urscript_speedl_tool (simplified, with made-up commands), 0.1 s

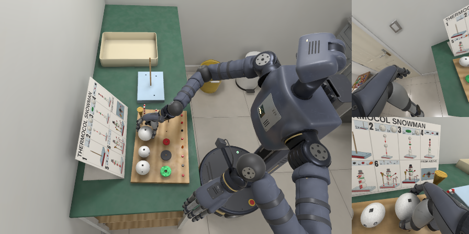R -80 1023 559, -23 88 -42, -88 0 48, 69, tips 15 2 124, 24 86 125, 6 87 125, -10 41 59, -21 40 53. L 138 741 170, 0 100 0, 88 0 48, 96, tips 15 12 123, 21 -106 124, 4 -106 125, -13 -107 122, -28 -104 102. Base. Camera 1090, 6 84 54, 100 -7 0

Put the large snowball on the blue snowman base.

right: speedl(in_tool([0.032, -0.025, -0.098, 0.00, 0.00, 0.00]), a=5)
right: rq_move(109)
right: set_thumb([0.000, 0.000, 0.000])
right: set_index([0.000, 0.000, 0.000])
right: set_middle([0.000, 0.000, 0.000])
right: set_ring([0.001, 0.006, -0.013])
right: set_little([-0.004, 0.011, -0.017])
left: speedl(in_tool([0.000, 0.000, 0.000, 0.00, 0.00, 0.00]), a=5)
left: rq_move(0)
left: set_thumb([0.000, 0.000, 0.000])
left: set_index([0.000, 0.000, 0.000])
left: set_middle([0.000, 0.000, 0.000])
left: set_ring([0.000, 0.000, 0.000])
left: set_little([0.000, 0.000, 0.000])
set_base([0.000, 0.000, 0.00])
